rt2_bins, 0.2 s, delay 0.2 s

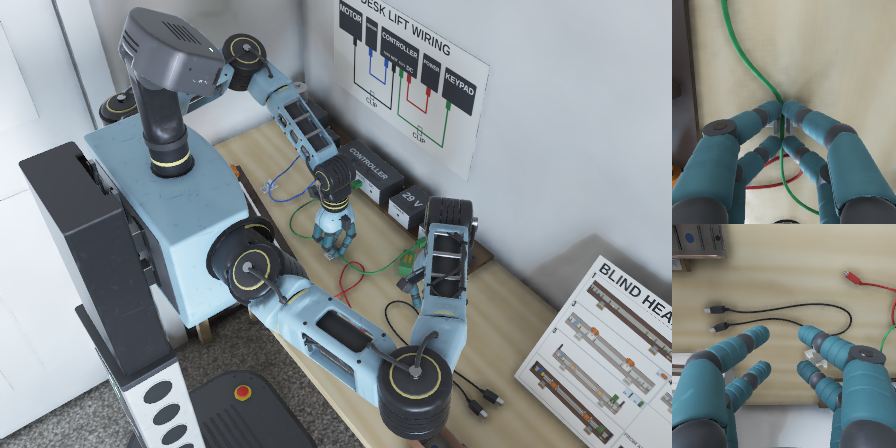R 356 -319 193, 0 0 -100, 0 100 0, 23, tips 19 -20 131, 19 20 131, -19 20 131, -19 -20 131. L 389 21 27, 0 0 -100, 100 0 0, 0, tips 19 6 133, 19 -9 133, -19 -10 133, -19 6 133. Base. Camera -211 -781 1142, 42 55 -72, 80 -60 0

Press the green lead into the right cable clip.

0 128 128 128 128 128 128 202 128 128 128 128 128 128 128 128 128 128 128 128 128 128 125 128 128 128 255 128 128 128 128 128 128 128 128 128 128 128 128 128 128 128
